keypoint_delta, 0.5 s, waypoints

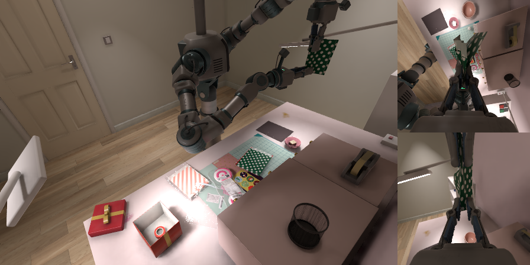R 397 311 770, 95 -3 30, 30 1 -95, 12. L 404 225 772, 0 100 0, 30 0 -96, 5. Base. Camera 817, -5 60 80, 100 9 0

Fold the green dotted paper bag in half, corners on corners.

R506500506503499494500499502 L500499499501501497498501506 B500500500
